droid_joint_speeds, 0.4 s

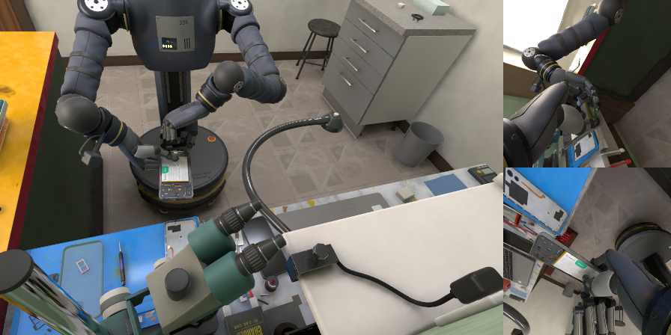R joints 55 19 -20 80 77 -103 133, 609 -81 891, 7 99 -15, -4 -15 -99, 2, tips 17 53 119, 22 68 128, 0 72 124, -11 74 119, -30 64 111. L joints 68 10 -47 83 73 -78 -46, 585 -68 891, 34 -14 -93, 13 99 -10, 19, tips 15 -29 125, 21 -82 128, 6 -44 74, -10 -40 66, -21 -39 60. Torso joints 516. Camera 1109 -124 1427, -59 31 -74, 31 94 14

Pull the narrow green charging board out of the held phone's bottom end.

[0.00, 0.00, 0.00, 0.00, 0.00, 0.00, 0.00, 1.00, 0.000, -0.001, 0.003, 0.001, 0.003, 0.001, 0.019, -0.015, 0.011, 0.000, 0.000, 0.001, 0.000, 0.000, 0.000, 0.00, 0.00, 0.00, 0.00, 0.00, 0.00, 0.00, 0.97, 0.000, -0.006, -0.004, 0.000, 0.000, 0.000, 0.000, 0.000, 0.000, 0.000, 0.000, 0.000, 0.000, 0.000, 0.000, 0.000]
